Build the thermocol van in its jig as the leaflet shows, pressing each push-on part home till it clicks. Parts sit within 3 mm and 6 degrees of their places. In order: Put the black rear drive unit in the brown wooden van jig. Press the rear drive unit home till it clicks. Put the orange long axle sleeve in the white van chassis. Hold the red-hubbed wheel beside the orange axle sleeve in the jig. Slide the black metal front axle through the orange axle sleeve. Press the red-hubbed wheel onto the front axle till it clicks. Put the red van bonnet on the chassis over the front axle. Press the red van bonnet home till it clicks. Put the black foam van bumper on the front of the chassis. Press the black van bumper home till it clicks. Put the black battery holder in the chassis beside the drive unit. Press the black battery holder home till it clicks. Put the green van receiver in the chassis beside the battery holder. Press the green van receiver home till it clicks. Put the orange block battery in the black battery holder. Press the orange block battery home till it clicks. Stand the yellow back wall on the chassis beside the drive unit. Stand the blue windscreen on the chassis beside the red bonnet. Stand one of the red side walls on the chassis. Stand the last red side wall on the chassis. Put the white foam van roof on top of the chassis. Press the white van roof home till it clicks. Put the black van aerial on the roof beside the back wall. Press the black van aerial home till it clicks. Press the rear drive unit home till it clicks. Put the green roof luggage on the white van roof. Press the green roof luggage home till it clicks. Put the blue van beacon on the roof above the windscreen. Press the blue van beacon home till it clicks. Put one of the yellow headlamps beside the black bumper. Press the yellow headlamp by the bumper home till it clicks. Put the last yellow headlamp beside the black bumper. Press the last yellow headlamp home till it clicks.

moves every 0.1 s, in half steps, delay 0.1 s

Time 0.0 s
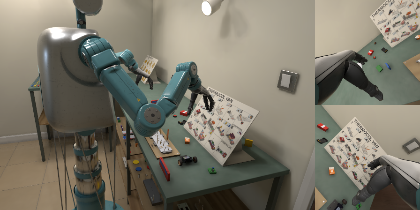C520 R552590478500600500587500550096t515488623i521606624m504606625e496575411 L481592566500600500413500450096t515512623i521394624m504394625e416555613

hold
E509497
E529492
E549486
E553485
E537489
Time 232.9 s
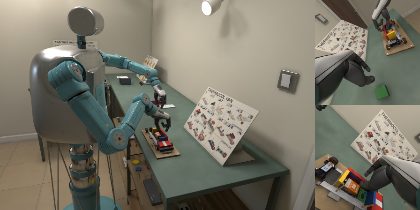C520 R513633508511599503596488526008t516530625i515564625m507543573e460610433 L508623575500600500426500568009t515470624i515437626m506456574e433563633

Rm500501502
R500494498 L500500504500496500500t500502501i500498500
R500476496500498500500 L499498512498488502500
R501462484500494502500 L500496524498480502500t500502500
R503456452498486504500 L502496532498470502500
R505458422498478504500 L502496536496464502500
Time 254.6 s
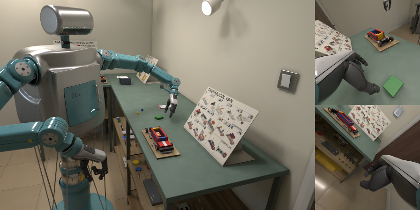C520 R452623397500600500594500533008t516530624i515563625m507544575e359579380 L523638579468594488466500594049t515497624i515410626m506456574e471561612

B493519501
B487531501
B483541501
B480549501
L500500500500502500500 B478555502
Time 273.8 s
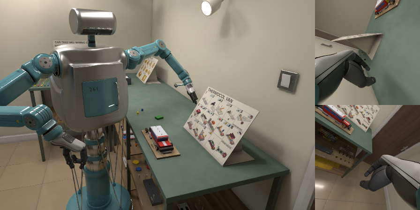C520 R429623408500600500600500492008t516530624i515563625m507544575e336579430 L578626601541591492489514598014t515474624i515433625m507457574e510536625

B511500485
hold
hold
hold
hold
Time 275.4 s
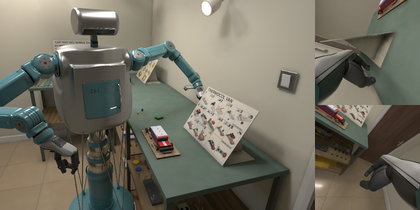C520 R426623404500600500599500488008t516530624i515563625m507544575e335579430 L588626582537592488497514599014t515474624i515433625m507457574e520538616

L553504415499512504500
L553508415500510503500
L552514419502510497500
L547518425503510492500
L541522433504510485500
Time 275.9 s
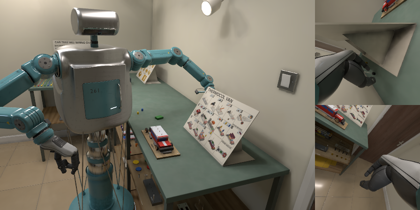C520 R426623404500600500599500488008t516530624i515563625m507544575e335579430 L601628562535593486507513599014t515474624i515433625m507457574e531549604

L538526441504508478500
L530528455503508472500
L522526469503508470500
L513520483502504474500
L509514489502502481500
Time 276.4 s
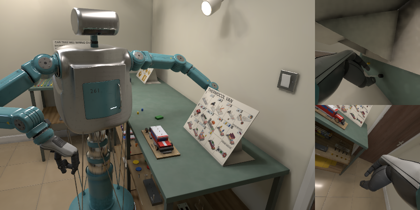C520 R426623404500600500599500488008t516530624i515563625m507544575e335579430 L609635549553583485516507598014t515474624i515433625m507457574e534556598

L504508495501502488500
hold
hold
hold
hold
L504512498
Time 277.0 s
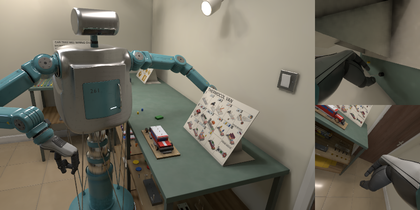C520 R426623404500600500599500488008t516530624i515563625m507544575e335579430 L610636548559580485518505598014t515474624i515433625m507457574e534557598

L510526497499498502500
L511534496
L510534497
L508530496
L508524496
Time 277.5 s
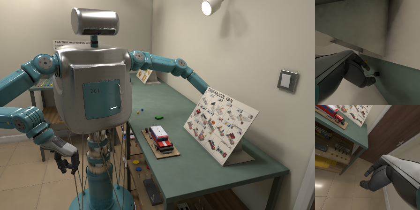C520 R426623404500600500599500488008t516530624i515563625m507544575e335579430 L612643547558580485517506598014t515474624i515433625m507457574e536564593

L507520498
L506516499
L503510500
hold
hold
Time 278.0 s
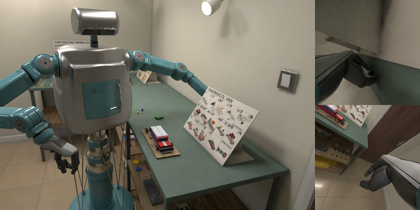C520 R426623404500600500599500488008t516530624i515563625m507544575e335579430 L614647547558580485517506598014t515474624i515433625m507457574e536568590

hold
hold
L503500500500502500500
hold
Lt501501500
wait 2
Lt501495500i501504500
Li500504500
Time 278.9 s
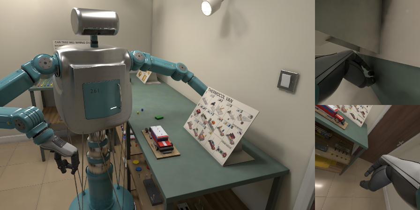C520 R426623404500600500599500488008t516530624i515563625m507544575e335579430 L614647547558580485518506598015t515474624i515433625m507457574e536568589

Li500504500
Lt500496500i500504500
Lt500496500i500504500
Lt500496500i500504500
Lt500496500i500505500
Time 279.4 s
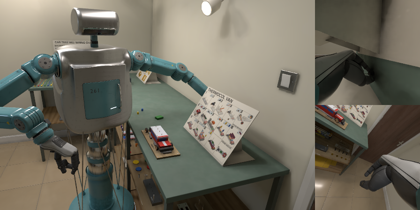C520 R426623404500600500599500488008t516530624i515563625m507544575e335579430 L614647547558580485518506598005t515468624i515439625m507457574e536568589

Lt500496500i500505500
Lt500499500i500501500
Lt501496498i501504498m500500499
Lt501492497i501507497m500500497
hold
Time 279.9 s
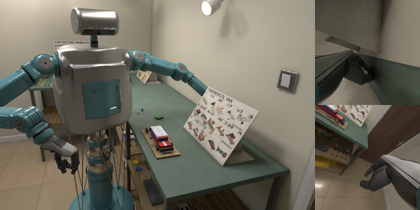C520 R426623404500600500599500488008t516530624i515563625m507544575e335579430 L614647547558580485518506598002t515466624i516441625m507457574e536568589

L500494500t501492498i501507498m500500497
L500484500m500500497
L498474509502498501500i501508498m500500497
L493466522500496503500m500500497
L487464540500494507500t501492498m500500497
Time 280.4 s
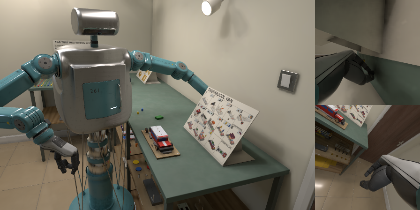C520 R426623404500600500599500488008t516530624i515563625m507544575e335579430 L613642549558580486516506599001t515465624i516442625m507456569e536563593

L479470554498492509500m500500497
L470476563498490509500m500500497
L461478568500490507500
L451478571500490503500m500500497
L444480573500490500500e467436543
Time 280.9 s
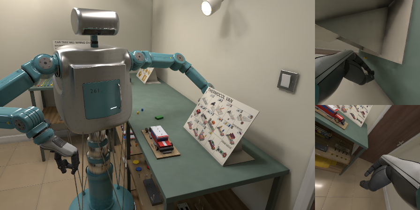C520 R426623404500600500599500488008t516530624i515563625m507544575e335579430 L606636564554584490508507599001t515465624i516442625m507456565e531549605

L438482574500488500500e462444544
L435484571500490500500m500499499e457452543
L432486569501490498500
L432486566502490497500
L439488557502492497500
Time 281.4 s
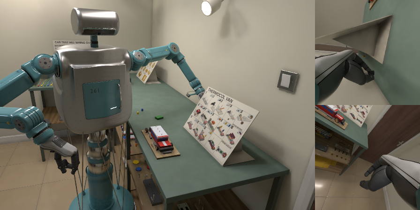C520 R426623404500600500599500488008t516530624i515563625m507544575e335579430 L589631584556583496497506600001t515465624i516442625m507455563e518535616

L454490543501494498500
L474494528501496498500
hold
hold
hold
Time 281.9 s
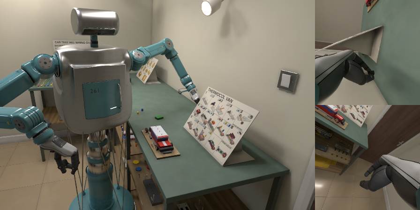C520 R426623404500600500599500488008t516530624i515563625m507544575e335579430 L581629592558582500493505600001t515465624i516442625m507455563e513532620

L500500500
hold
hold
L500476500
L500456500
L500466500
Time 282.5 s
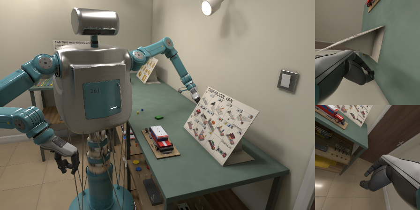C520 R426623404500600500599500488008t516530624i515563625m507544575e335579430 L581625592558582500493505600001t515465624i516442625m507455563e511528620

hold
L501500498
hold
hold
B501497504
